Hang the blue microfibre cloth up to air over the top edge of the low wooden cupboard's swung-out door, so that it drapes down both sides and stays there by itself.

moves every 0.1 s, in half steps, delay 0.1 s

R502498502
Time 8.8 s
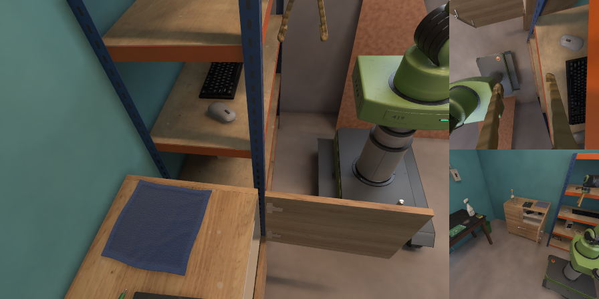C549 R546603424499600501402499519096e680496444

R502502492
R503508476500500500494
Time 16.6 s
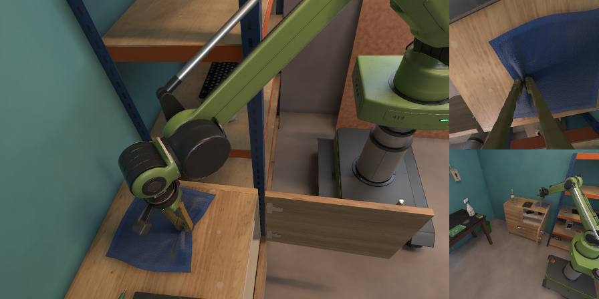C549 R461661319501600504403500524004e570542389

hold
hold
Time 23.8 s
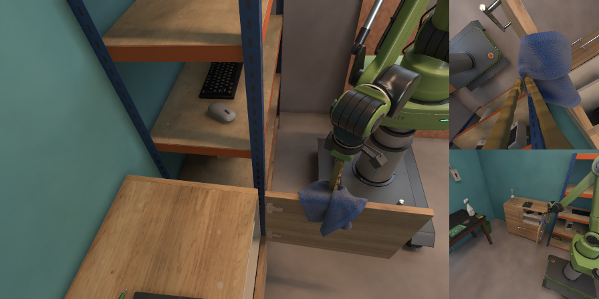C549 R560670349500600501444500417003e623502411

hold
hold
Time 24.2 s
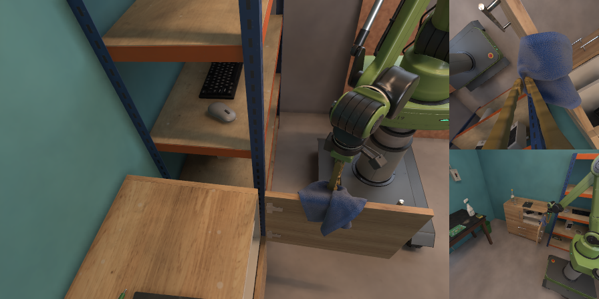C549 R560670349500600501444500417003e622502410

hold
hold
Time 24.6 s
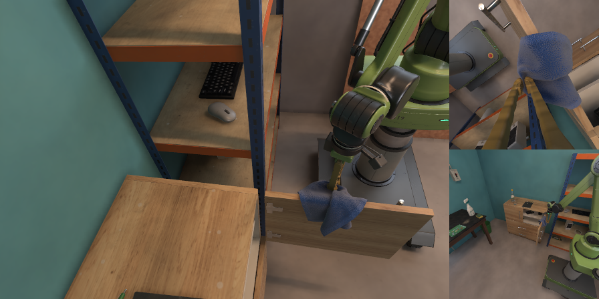C549 R560670349500600501444500417003e622502410

hold
R500498502500500500523
hold
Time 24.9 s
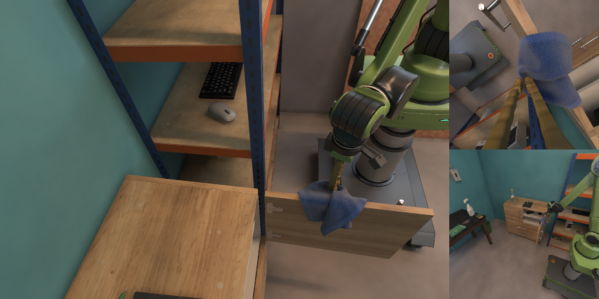C549 R560670349500600501444500417003e622502410

R501498504
hold
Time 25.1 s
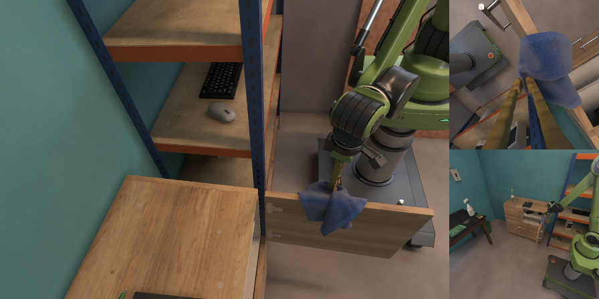C549 R560670349500600501444500417015e622502410

hold
hold
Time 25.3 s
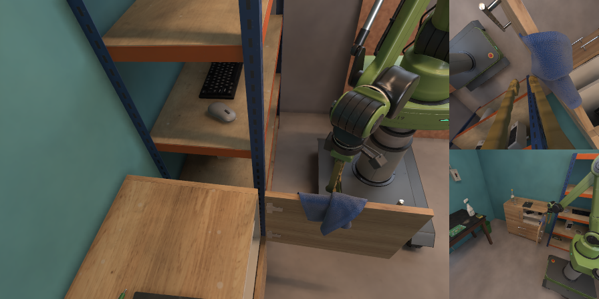C549 R560670349500600501444500417026e622502410

hold
hold
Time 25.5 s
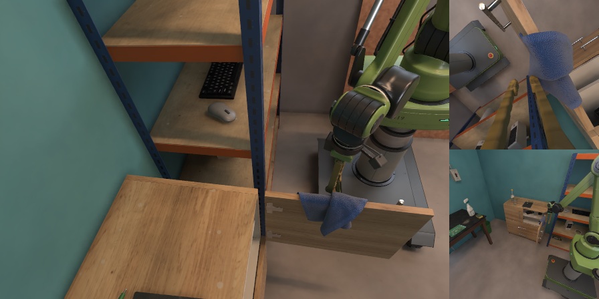C549 R560670349500600501444500417027e622502410

R499498504
hold
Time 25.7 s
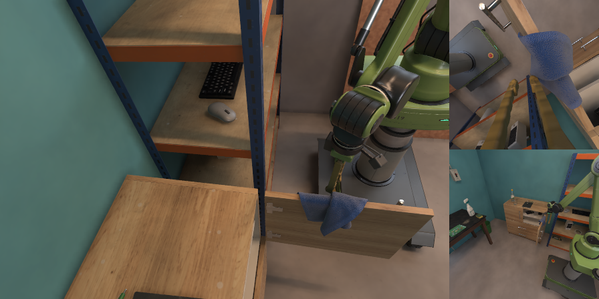C549 R560670349500600501444500417027e622502410

R501496506500500500504
R503484513
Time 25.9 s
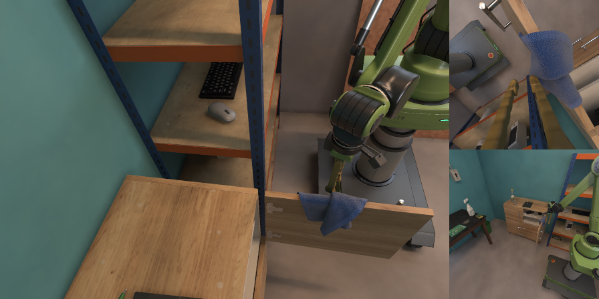C549 R560670350500600501444500417027e622502411

R504468519498500500517
R507450526
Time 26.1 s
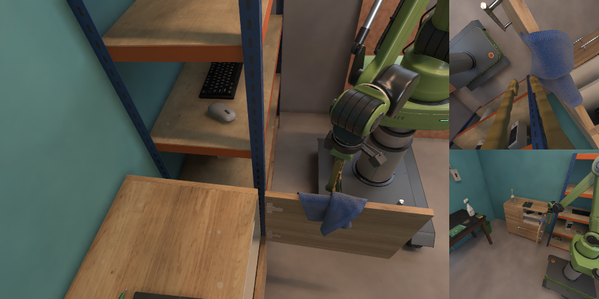C549 R561668351500600501444500417028e625500414

R506436528500500500531
R507422524
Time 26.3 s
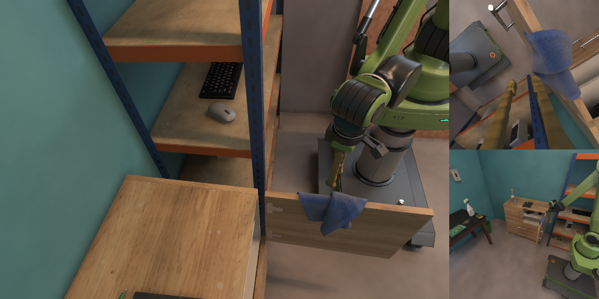C549 R561662354500600500444500417044e631498420

R504414519500500502522
R505426515
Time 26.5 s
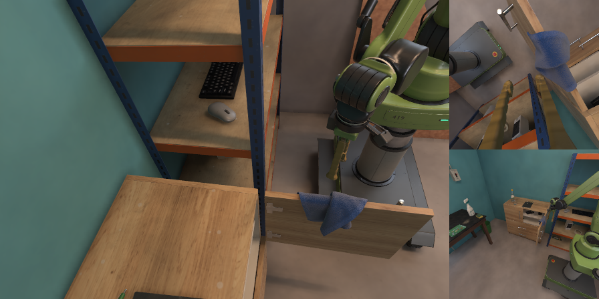C549 R562654356500600500444500417061e639496427

R502450509
R500474502
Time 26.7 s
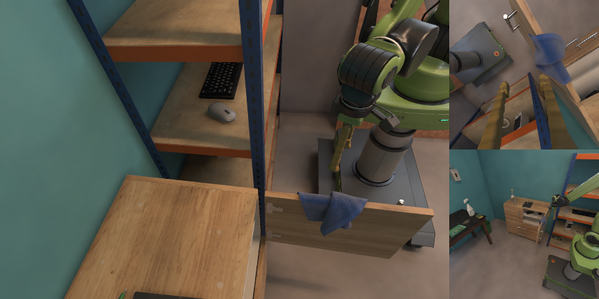C549 R562648357499600500444500417070e642495430

hold
hold
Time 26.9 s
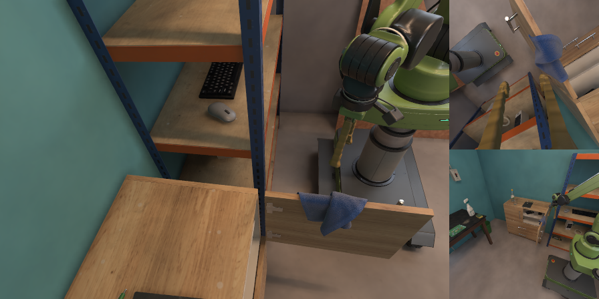C549 R562645357499600500444500417070e644495432

hold
hold
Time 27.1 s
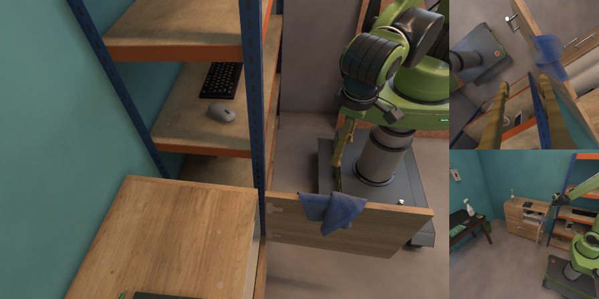C549 R562645357499600500444500417070e644495432

hold
hold
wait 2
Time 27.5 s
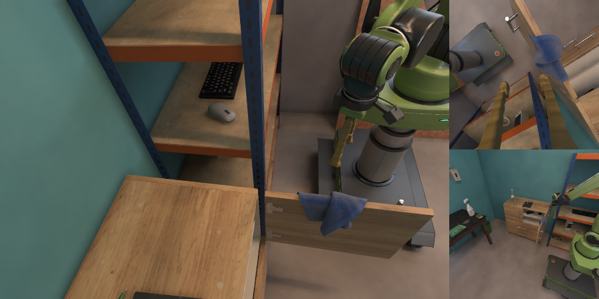C549 R562645357499600500444500417070e644495432

hold
hold
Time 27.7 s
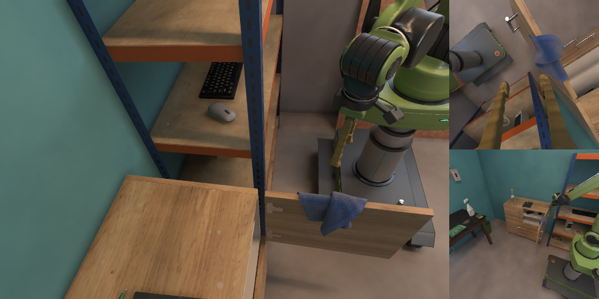C549 R562645357499600500444500417070e644495432

hold
hold
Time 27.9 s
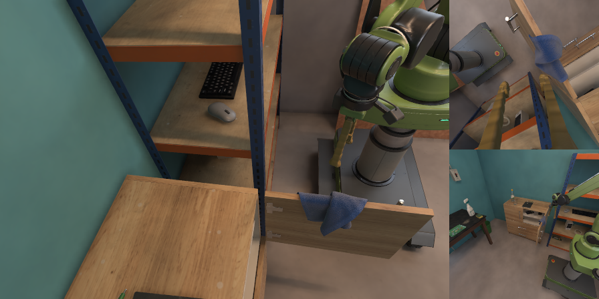C549 R562645357499600500444500417070e644495432

hold
hold
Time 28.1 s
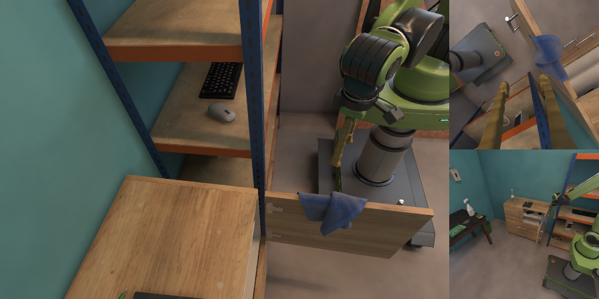C549 R562645357499600500444500417070e644495432

hold
hold
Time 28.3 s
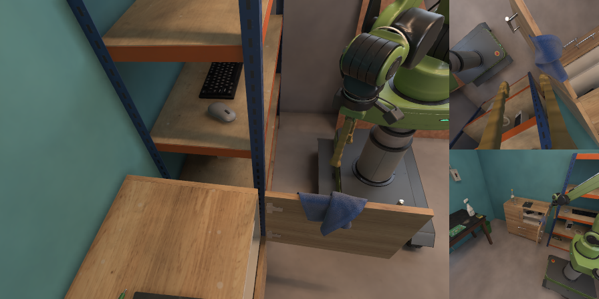C549 R562645357499600500444500417070e644495432

done
